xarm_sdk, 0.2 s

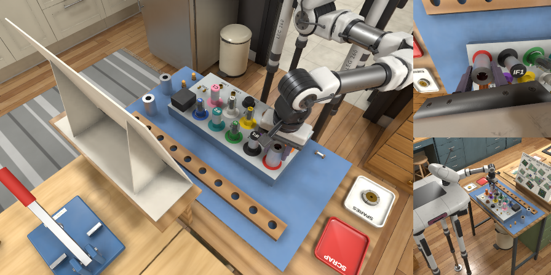R 705 176 975, 0 0 -100, 17 -99 0, 39. Base. Camera 1123 299 1572, -45 -39 -80, -66 75 0
arm.set_servo_cartesian([705.5, 176.0, 975.0, -180.0, -0.1, 9.7])
arm.set_gripper_position(303)
base.move(0.0, 0.0, 0.0)

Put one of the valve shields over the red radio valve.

arm.set_servo_cartesian([705.5, 176.0, 973.0, -180.0, -0.1, 9.7])
arm.set_gripper_position(226)
base.move(-0.1, -0.2, 0.0)
